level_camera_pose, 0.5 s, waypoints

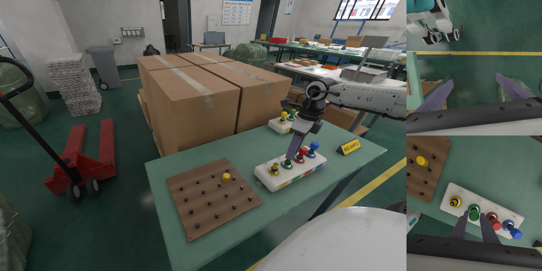R 348 424 458, 0 100 0, 73 0 69, 34. L -479 247 0, 0 100 0, -82 0 -58, 128. Base. Camera 528, 0 59 81, 100 0 0
R587606364500600500573500569034 L380562250500600500418500442128 B500500500

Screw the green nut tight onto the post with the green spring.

R587606364500600500472500596034
